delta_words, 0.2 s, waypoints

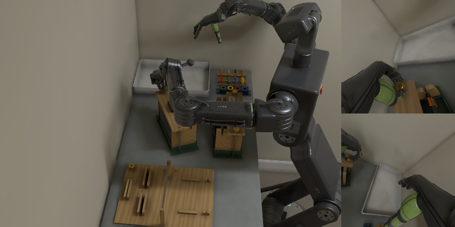R 163 1060 1702, 0 100 0, -92 0 39, 96, tips 15 -12 123, 21 106 124, 4 106 125, -13 107 122, -28 104 102. L -42 1213 1526, -1 100 1, 49 2 -87, 17, tips 15 -30 124, 24 -62 125, 6 -62 125, -10 -43 56, -22 -42 51. Base. Camera 1390, -1 67 74, 100 1 0

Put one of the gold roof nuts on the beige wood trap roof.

R right 0 L right 1 near 1 cw 20 tipright 1 close 15t500486496i498510497m500508497r500500500l501501501 B500500500
